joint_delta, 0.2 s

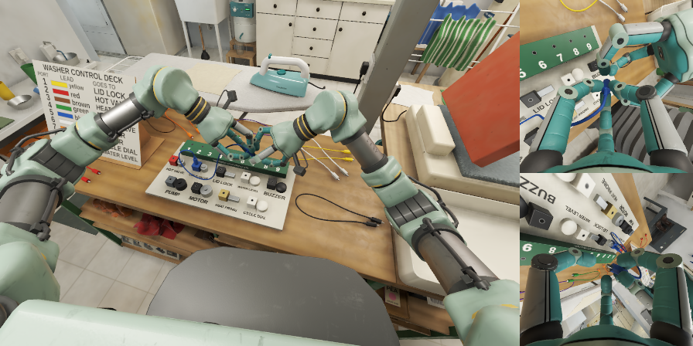R joints 54 15 -44 97 -135 101 121, 502 66 976, 0 71 -71, 0 71 71, 34, tips 0 -25 132, 22 12 133, -21 12 132. L joints 66 43 -58 104 -109 87 -60, 501 92 1000, 4 -66 -75, 0 -75 66, 8, tips 0 12 146, 11 -7 146, -8 -6 146. Torso joints 380. Base. Camera 102 11 1408, 62 7 -78, 12 -99 0

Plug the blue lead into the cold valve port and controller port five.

R501559518531533520475499t500500500i500500500m500500500 L536488469469481533485499t500481489i479516484m521514484 B500500500
